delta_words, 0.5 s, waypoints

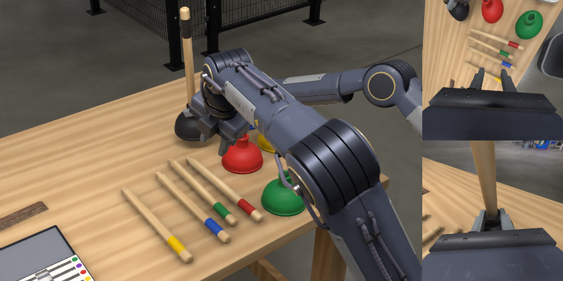R -74 759 1287, -88 35 33, 32 -11 94, 31. L -11 629 929, -13 91 39, 74 35 -58, 37. Camera 869, -2 56 83, 100 3 0

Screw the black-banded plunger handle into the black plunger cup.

R left 14 down 38 away 47 tipnear 6 cw 8 tipleft 2 close 10 L down 100 near 5 ccw 44 tipright 15
